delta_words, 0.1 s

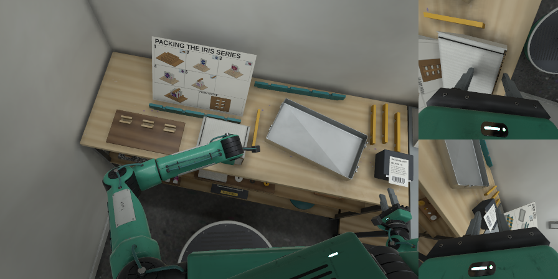R 677 1124 175, 16 40 90, 26 -90 36, 34. L 98 1171 357, 4 97 24, -19 24 -95, 68. Base. Camera 1270, 1 94 33, 100 -2 0

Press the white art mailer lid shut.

R right 52 down 7 near 13 tipaway 1 ccw 1 tipright 5 L down 2 tipaway 0 close 1 B500500500
